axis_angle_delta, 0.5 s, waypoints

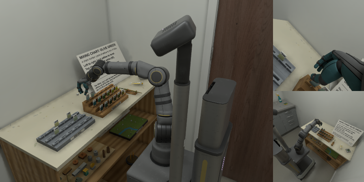R 573 0 949, 14 1 -99, 99 1 14, 16, tips 12 25 104, 18 54 105, 4 53 105. Base. Camera -280 794 1535, 47 -75 -46, -86 -51 -3

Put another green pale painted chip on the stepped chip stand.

position: -2.1 10.8 -5.8; rotation: -0.31 0.91 -0.29 2.0; gripper: 1.6; thumb: 0.0 -0.1 0.0; index: 0.0 0.0 0.0; middle: 0.0 -0.1 0.0
